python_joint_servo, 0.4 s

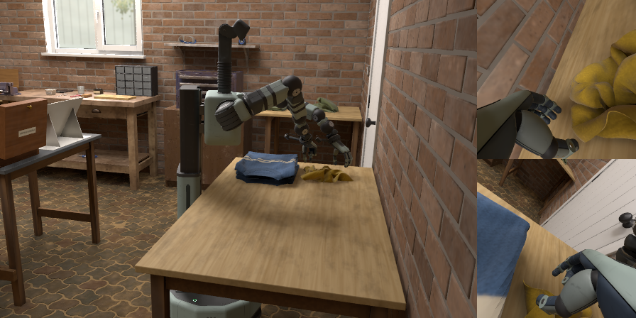R joints 120 -7 41 97 15 8 -30, 486 99 868, 0 0 -100, 69 72 0, 22, tips 13 15 104, 13 64 105, 5 36 62, -9 34 56. L joints 95 19 64 62 30 -12 -81, 647 67 854, 2 -2 -100, -70 72 -3, 45, tips 13 -11 104, 18 -69 105, 3 -68 106, -11 -69 102. Torso joints 705. Base. Camera 15 -2012 1438, 5 96 -26, 100 -5 2
right.servo_j([2.092, -0.129, 0.716, 1.691, 0.266, 0.141, -0.532])
right.gripper.move(0.022)
right.move_thumb(0.013, 0.015, 0.104)
right.move_index(0.013, 0.064, 0.105)
right.move_middle(0.005, 0.036, 0.062)
right.move_ring(-0.009, 0.034, 0.056)
left.servo_j([1.660, 0.330, 1.111, 1.091, 0.528, -0.213, -1.410])
left.gripper.move(0.045)
left.move_thumb(0.013, -0.011, 0.104)
left.move_index(0.018, -0.069, 0.105)
left.move_middle(0.003, -0.068, 0.106)
left.move_ring(-0.011, -0.069, 0.102)
torso.move(0.705)
base.move(0.000, 0.000, 0.000)

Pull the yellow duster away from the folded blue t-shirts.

right.servo_j([2.075, -0.135, 0.707, 1.685, 0.259, 0.154, -0.536])
right.gripper.move(0.023)
right.move_thumb(0.013, 0.014, 0.104)
right.move_middle(0.005, 0.037, 0.063)
left.servo_j([1.648, 0.323, 1.107, 1.077, 0.518, -0.214, -1.414])
left.gripper.move(0.046)
left.move_thumb(0.013, -0.010, 0.104)
left.move_index(0.017, -0.069, 0.105)
